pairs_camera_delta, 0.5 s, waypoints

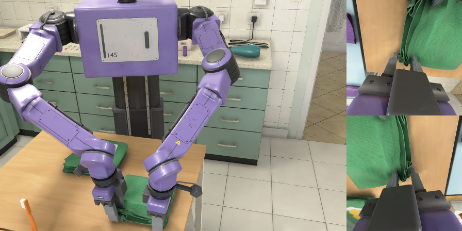R -162 272 918, 12 83 55, -23 56 -80, 36. L -36 289 881, -5 82 58, 24 -55 80, 38. Base. Camera 1504, -2 -87 -49

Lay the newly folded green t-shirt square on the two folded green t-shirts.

R: position x=+1 y=+0 z=+6 rotation rx=-0.4 ry=-0.1 rz=+0.3 grip=-24 | L: position x=+2 y=-1 z=+6 rotation rx=-0.3 ry=-0.1 rz=+0.1 grip=-26 | base forward=+0 left=+0 turn_left=+0.0
